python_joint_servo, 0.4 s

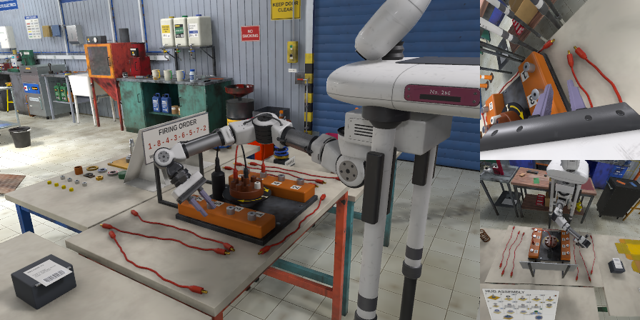R joints 7 101 -107 74 134 -110 79, 646 233 110, -62 -27 -74, 9 91 -41, 29. Torso joints 622. Base. Camera -256 992 662, 67 -68 -31, -72 -69 -4
arm.servo_j([0.121, 1.769, -1.861, 1.291, 2.331, -1.922, 1.387])
arm.gripper.move(0.029)
torso.move(0.622)
base.move(0.000, 0.000, 0.000)

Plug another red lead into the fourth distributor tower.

arm.servo_j([0.077, 1.668, -1.794, 1.318, 2.342, -1.934, 1.228])
